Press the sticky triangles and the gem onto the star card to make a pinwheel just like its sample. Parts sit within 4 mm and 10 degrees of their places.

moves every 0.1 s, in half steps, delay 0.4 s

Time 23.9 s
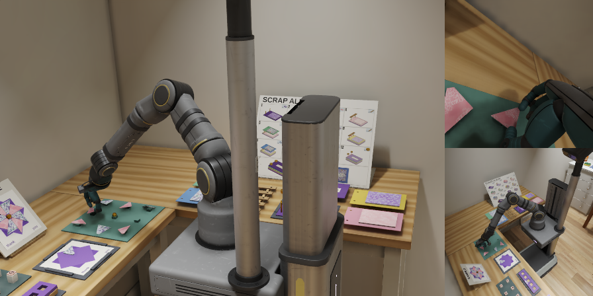C520 R391679623500600501439500579017t514517591i515558592m505537558e466582583

R515490398498456499500e523470476
R515496398500458498500
R515500398500458500500
R515504396498456500500
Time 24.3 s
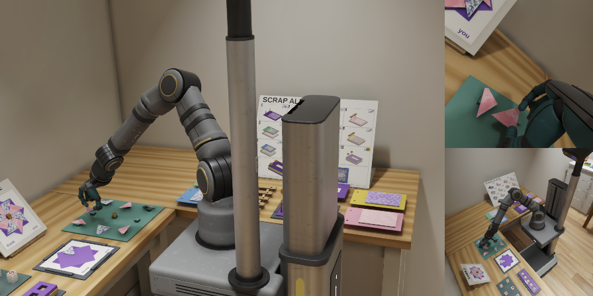C520 R393673610500600501421499561017t514518591i514559592m505537555e471574578

R515508398498456500500
R515512398498456500500
R516518400500456500500
R515522404500456500500
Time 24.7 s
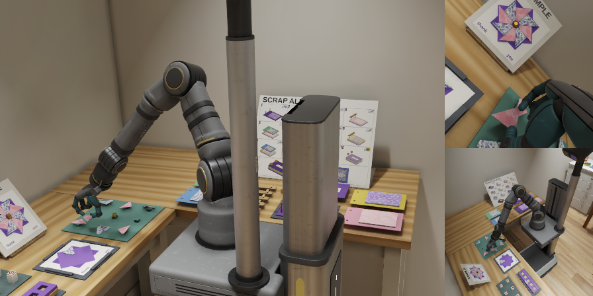C520 R395672592500600501408500538017t514518591i514559592m505537555e475569574

R512526419498458499500
R508526437498458499500
R506528455498462500500
R504526474500468500500
